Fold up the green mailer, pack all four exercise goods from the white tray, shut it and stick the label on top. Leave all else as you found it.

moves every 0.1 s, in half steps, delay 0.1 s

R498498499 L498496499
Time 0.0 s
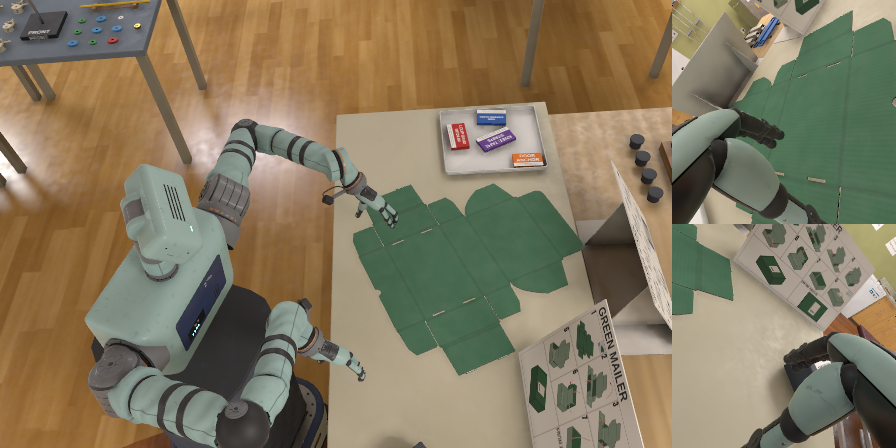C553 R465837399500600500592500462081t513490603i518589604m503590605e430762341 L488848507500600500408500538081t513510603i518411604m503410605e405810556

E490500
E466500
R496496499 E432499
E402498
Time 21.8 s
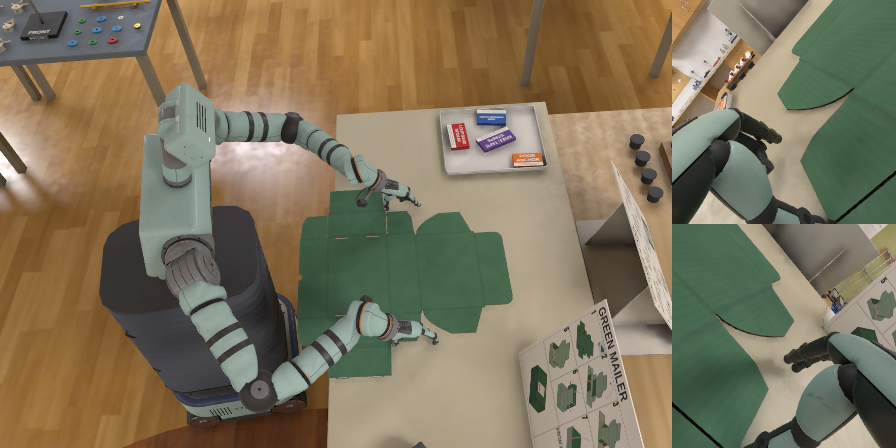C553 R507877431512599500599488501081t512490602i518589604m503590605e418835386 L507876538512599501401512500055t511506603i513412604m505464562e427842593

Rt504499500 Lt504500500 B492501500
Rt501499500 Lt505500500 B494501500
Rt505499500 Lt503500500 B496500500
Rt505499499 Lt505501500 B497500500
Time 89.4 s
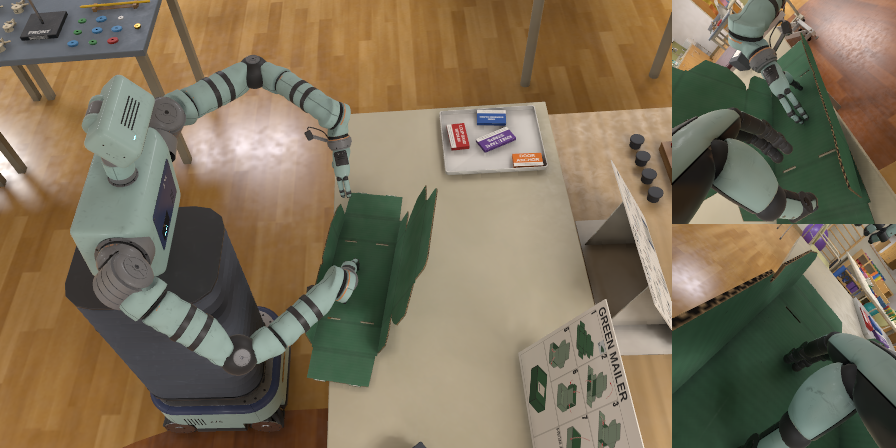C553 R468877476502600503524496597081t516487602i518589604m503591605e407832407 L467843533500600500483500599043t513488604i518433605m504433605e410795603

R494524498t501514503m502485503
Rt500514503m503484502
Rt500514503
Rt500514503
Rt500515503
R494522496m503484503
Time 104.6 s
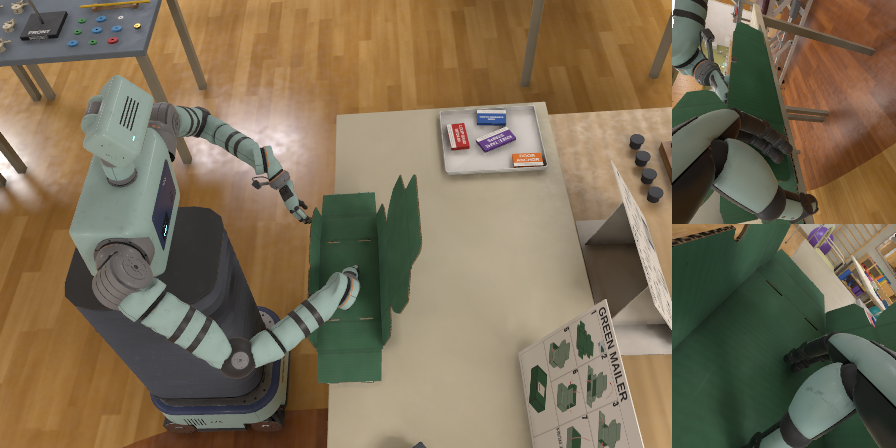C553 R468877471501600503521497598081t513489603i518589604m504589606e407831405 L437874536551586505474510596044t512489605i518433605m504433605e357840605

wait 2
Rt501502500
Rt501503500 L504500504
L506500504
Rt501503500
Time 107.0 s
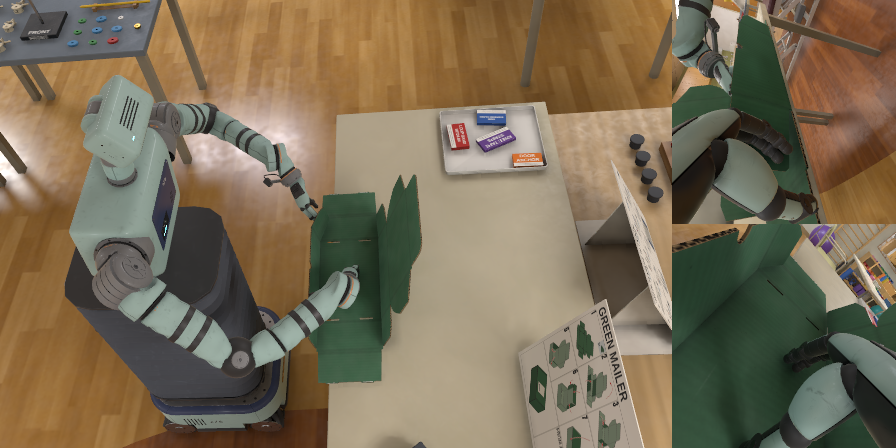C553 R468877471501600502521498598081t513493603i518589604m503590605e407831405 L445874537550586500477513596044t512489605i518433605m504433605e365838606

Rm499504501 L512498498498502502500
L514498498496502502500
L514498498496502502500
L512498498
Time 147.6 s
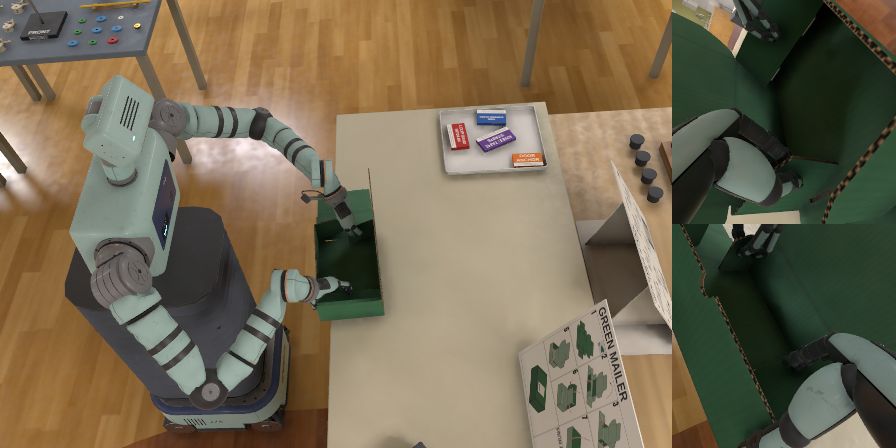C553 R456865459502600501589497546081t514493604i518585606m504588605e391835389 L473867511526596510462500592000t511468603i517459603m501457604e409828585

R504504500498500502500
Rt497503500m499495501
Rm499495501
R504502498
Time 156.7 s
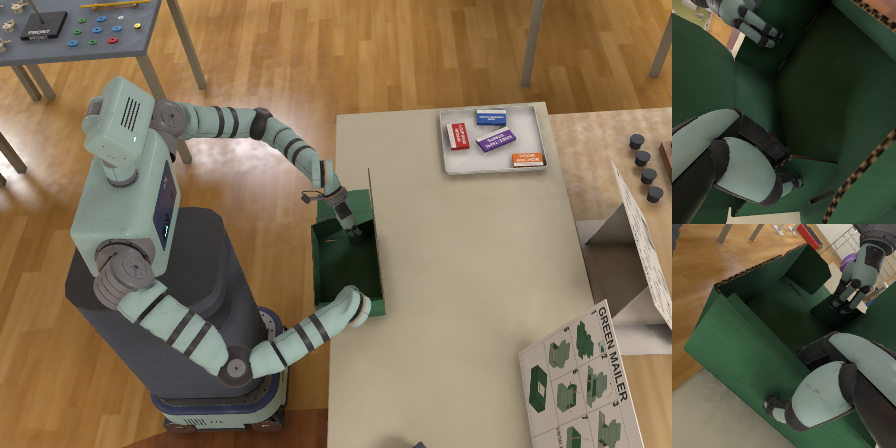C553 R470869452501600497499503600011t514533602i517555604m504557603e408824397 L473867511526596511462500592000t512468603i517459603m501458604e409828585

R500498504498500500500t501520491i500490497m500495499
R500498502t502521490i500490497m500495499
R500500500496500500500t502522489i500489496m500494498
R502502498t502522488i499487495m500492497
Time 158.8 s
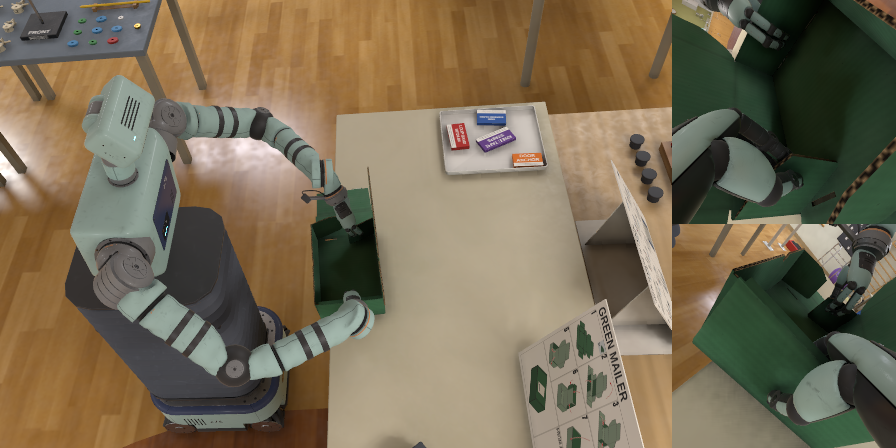C553 R470873451499600506498494600006t513538602i518556604m503557604e407826398 L473867512526596510462500592000t512467603i517458604m502458604e409828585

R500512498t500502500
R498510498i500497499
R498512500m500497499
R500512500 L500520504
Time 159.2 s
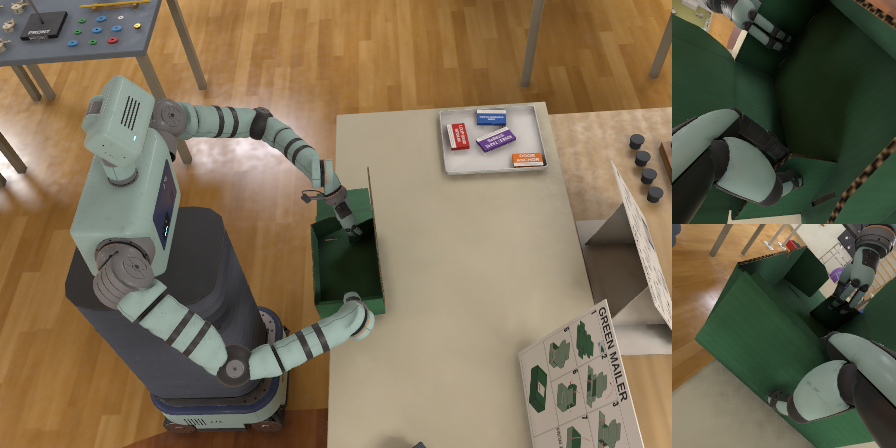C553 R469874451499600506498494600006t513538603i517556605m503557605e407827399 L473867512526596511462500592000t512467603i517458604m502458604e409828585

Rt501503499
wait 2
R498514498
R498516498
R500520498
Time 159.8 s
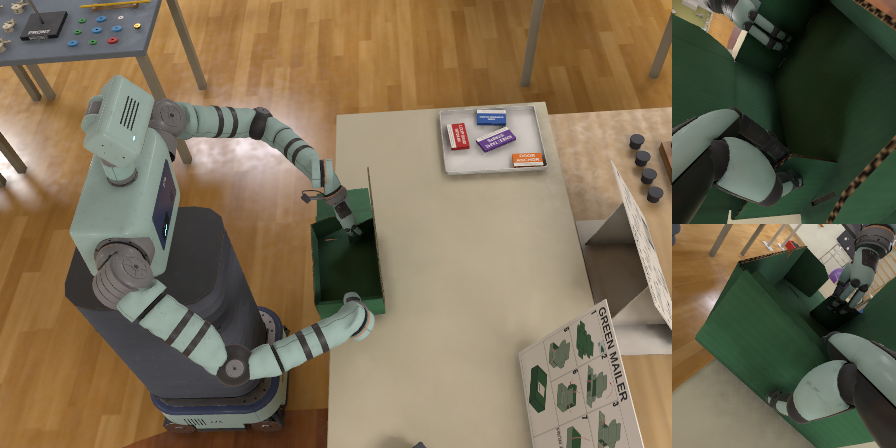C553 R469874451499600507498493600006t513538603i517556604m503556604e407827399 L473867512526596511462500592000t512467603i517459604m502458604e409828585

hold
R498520498
R498522498
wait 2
R500524498
hold
R498522498
hold
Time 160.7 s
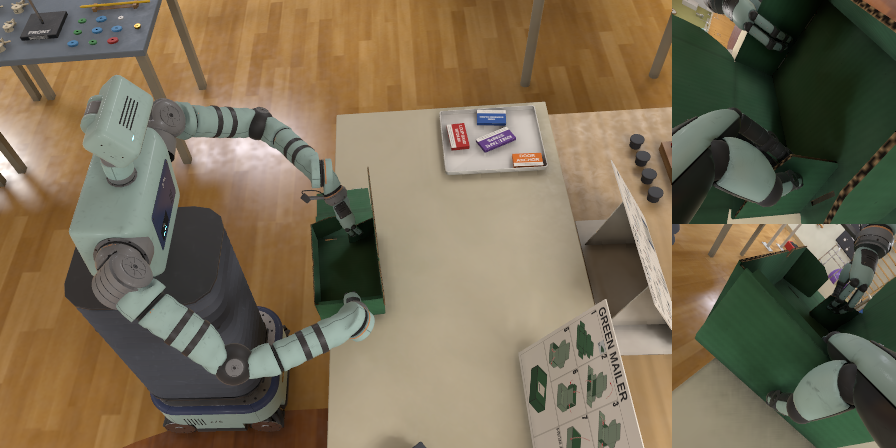C553 R470874451500600507498493600006t513538603i518556604m503556604e407827399 L473867512526596511462500592000t512467603i517459604m501458604e409828585

L502520502
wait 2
R500518498t500502499m500498500
R498512498t500501500i500498500m500499500
R498506498t501500500i500499500
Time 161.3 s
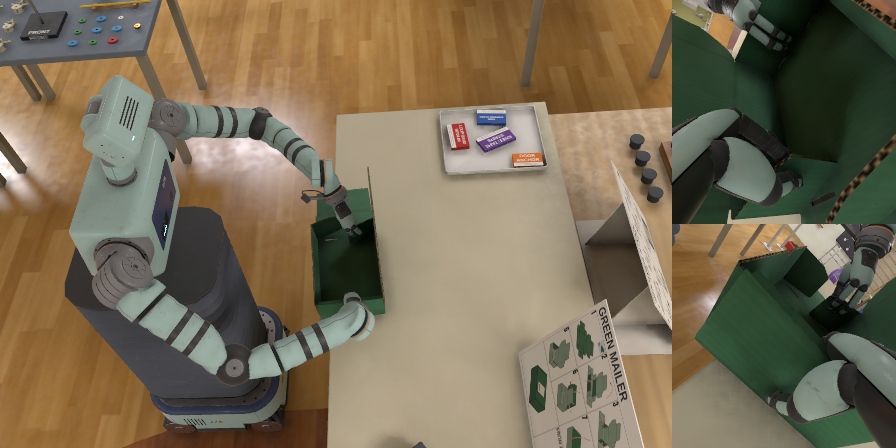C553 R469874451499600507498493600006t513537603i518556604m503556605e407827399 L473867512526596510462500592000t512467603i517459604m501458604e409828585

R500502498
R500500498t500499500i500499500
Rm500499500
Ri500499500
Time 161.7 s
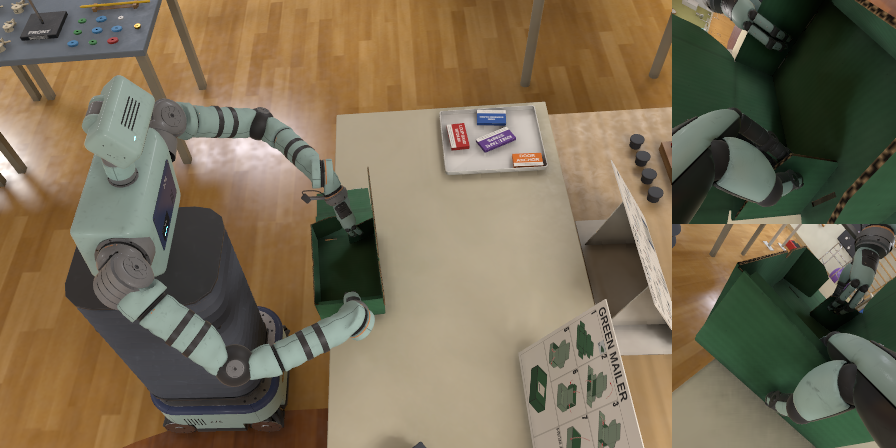C553 R469874451499600506498494600008t513536603i518557605m503557605e407827399 L473867512526596510462500592000t512467603i517458604m502458604e409828585

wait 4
R500504500
R500510500i500499500
R500498500
hold
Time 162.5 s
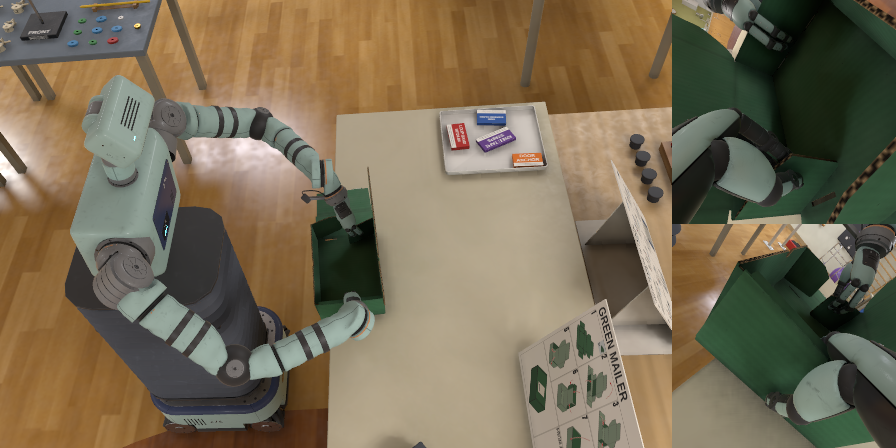C553 R469874451499600506498494600008t513536603i518557605m503557605e407827399 L473867512526596511462500592000t512467603i517458604m502458604e409828585

hold
hold
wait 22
R500502500
R500508500
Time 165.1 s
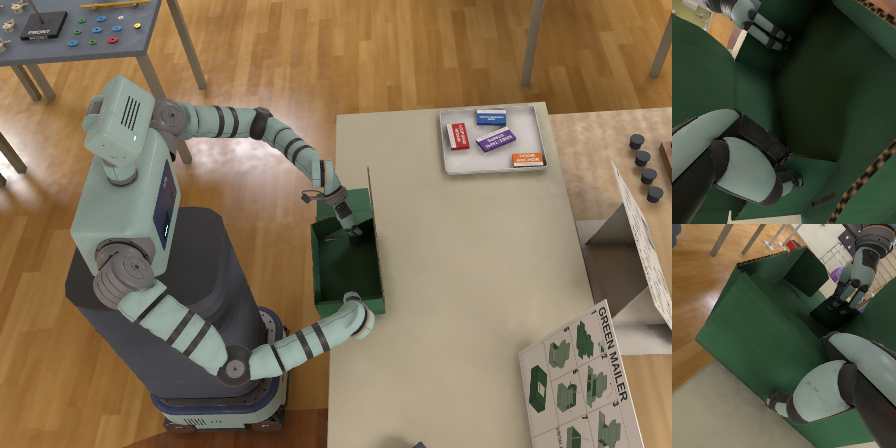C553 R469874451499600506498494600009t513536603i518557605m503557605e407827398 L473867512526596511462500592000t512467603i517458604m502458604e409828585

R500512500
R500514500
R500516500
R500516500
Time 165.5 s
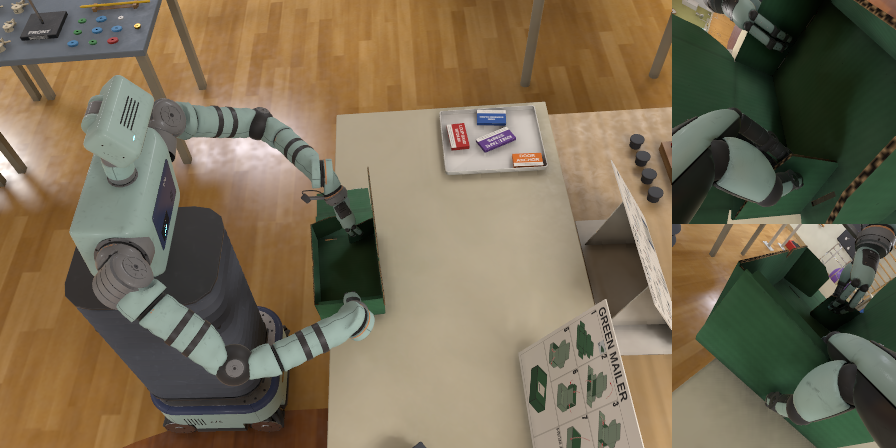C553 R469874451499600507498493600008t513536603i518557605m503557605e407827399 L473867512526596511462500592000t512467603i517459604m502458604e409828585

R500518500
hold
hold
R500520500
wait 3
R500518498
hold
hold
R500514500t500503499i500497499m500498499 Lt502484493i500509495m502505497
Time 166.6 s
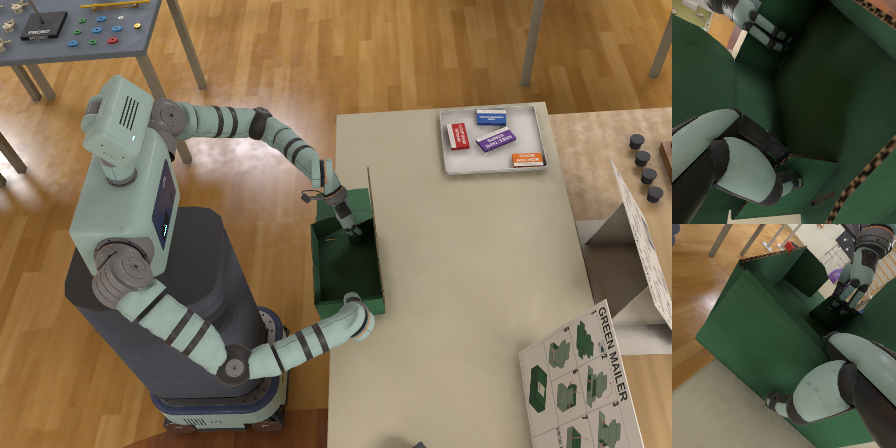C553 R470874451499600507498493600009t513536603i518557605m503557605e407827399 L473867512526596510462500592000t512467603i517459604m501458604e409828585

R500510500494500500500t501504499i500496499 L500516502t500499500i500501500m500501500
R500504500492500500500m500497500 L500514502t500501500i500499500m500499500
R500500500492500500500 L500512502t500501500i499498500m499498500
R498496500492500500500t500502499m500497499 L500500502t501501500i499497500m499497500
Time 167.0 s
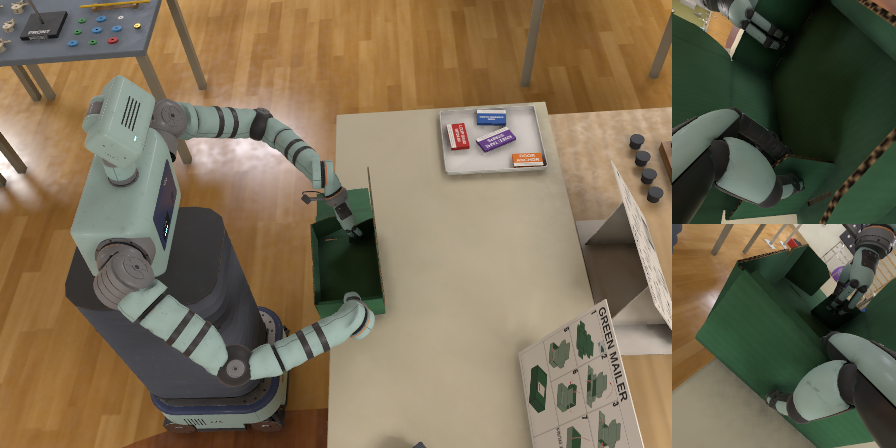C553 R470874451499600505497495600007t513537603i518556605m503557605e407827399 L473869512525596511462500592000t511470604i518458604m501457604e409828585

R498492500492500500500 L498494502t501501499i500497500m499497500
R498488500492500498500 L496492500t501508500i500490501m500488501
R496486502494500498500t500503499 L496486498t501514500i500484501m500486500
R496490502496500500500t500504499 L498460500t501518501i500480501m501483501
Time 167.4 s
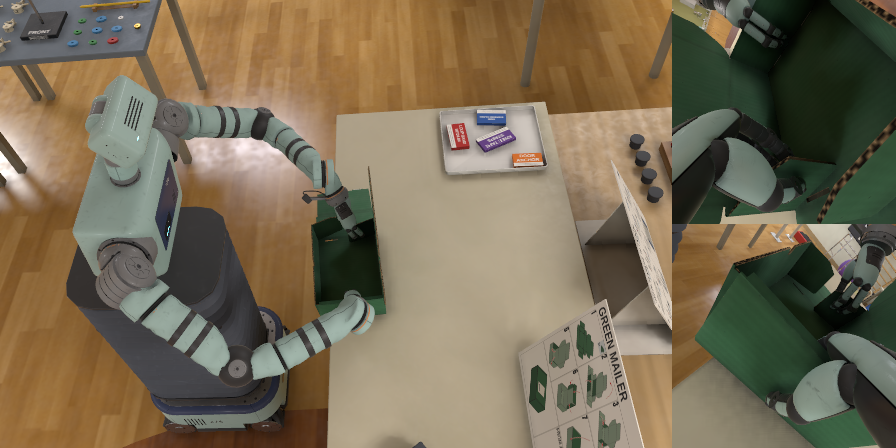C553 R470873451500600500497500600007t513536603i518555605m503556605e407825398 L473868512525596511461500592011t512474603i517451604m501450604e408828586

L498434498498500500500t500519501i500479501m501481501
L502432482490502502500t500519501i500480501m502479501
L503446462480506504500t500519500i500480500m502479500
L505468446472508507500t501517499i500485500m502480500
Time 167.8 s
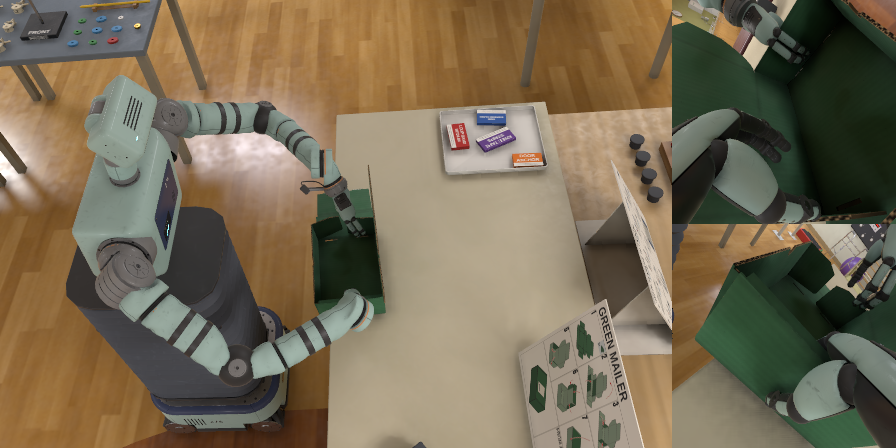C553 R470872451499600499497501600007t513537603i518555605m503556605e408825398 L473856509524597505463504593057t512496605i517426606m502427606e411823587

L505490438466510507500i500490499
L504498434464510507500t500506499i500494499
Rt500504498 L506500434464510507500
L506502432464510507500
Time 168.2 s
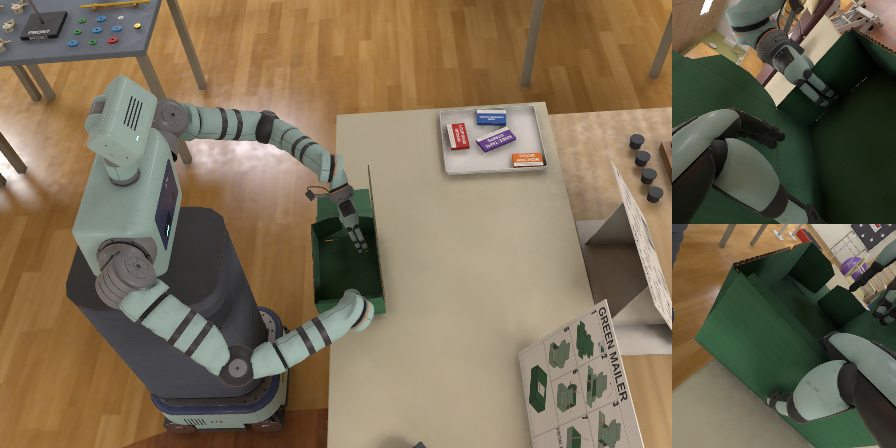C553 R470872451499600499497501600007t513537603i518555605m503556605e408825398 L475853494518596479469525591081t513510603i517412605m504411606e413826580

L506504428466510507500i500499500
L506508428474506503500
L506514430486504500500
L506516432492502498500
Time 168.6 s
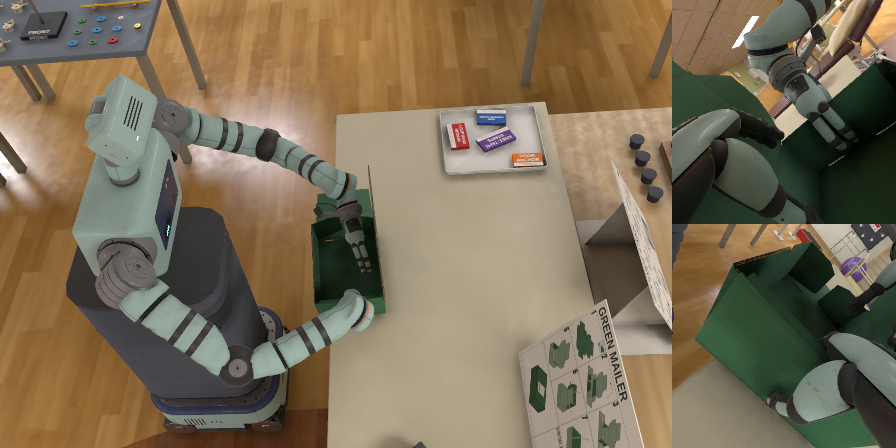C553 R470872451499600499497501600006t513537603i518555605m503556605e408825398 L477855477512590458473543586081t513511603i517411604m504411606e414831567

L506518436496502498500
L505522458498500498500
L500524482
L498516496
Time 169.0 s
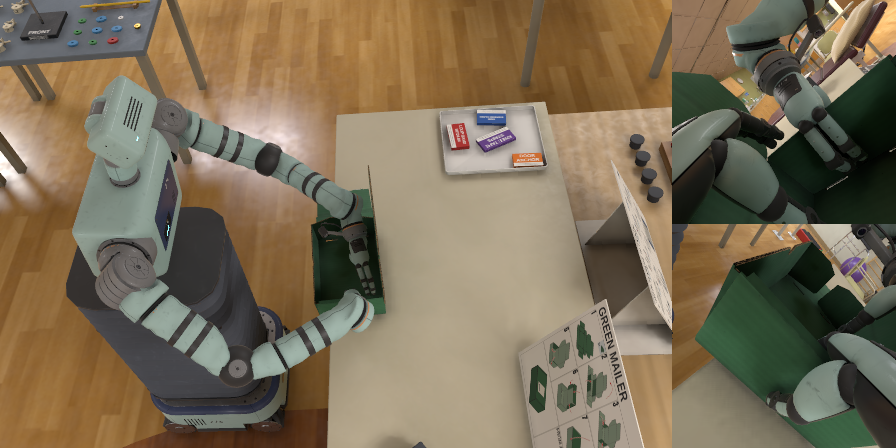C553 R470872451499600499497501600006t513537603i518555605m503556605e408825398 L479860466512589455474546585081t512511603i517411604m504411606e415832555

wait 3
Lm500501500
Li501500500
hold
hold
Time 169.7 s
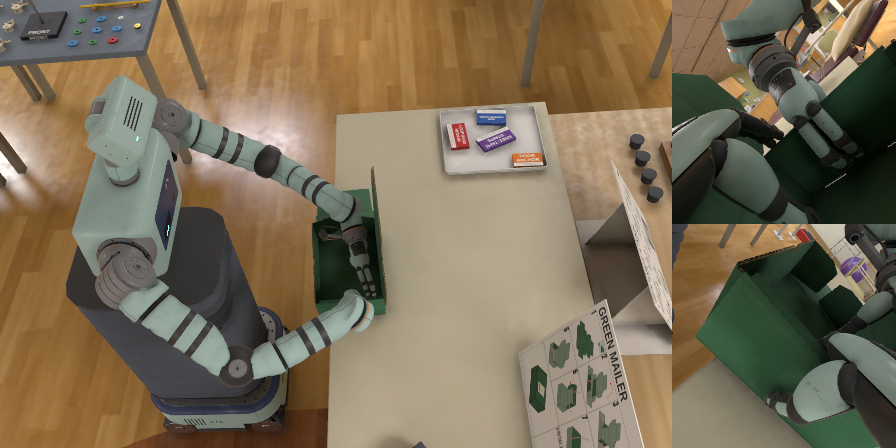C553 R470872451499600499497501600007t513537603i518555605m503556605e408825398 L479861465512589455474546585081t512511603i518410604m503410605e415833553

hold
Li500501500
hold
Lm501502500
hold
Li500501501
Rm501498500
Li500502500
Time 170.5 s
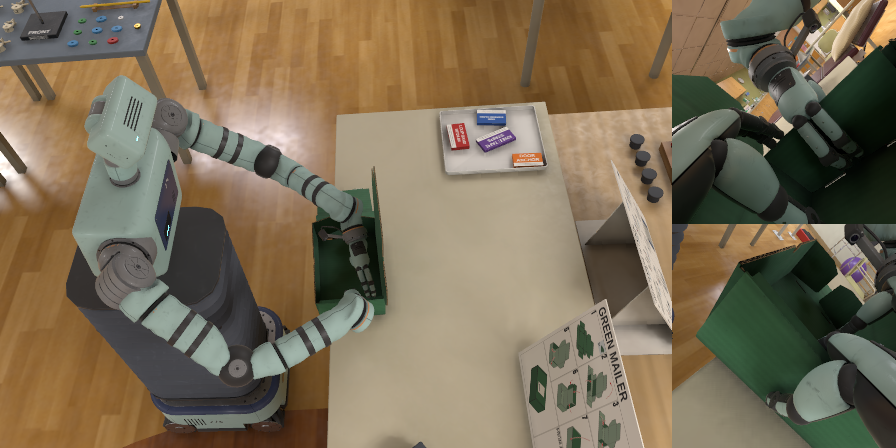C553 R470872451499600499497501600007t513537603i518555605m503556605e408825398 L479861465512589455474546585081t512511603i518410604m504411605e415833553

hold
hold
hold
Li500504501m499500500
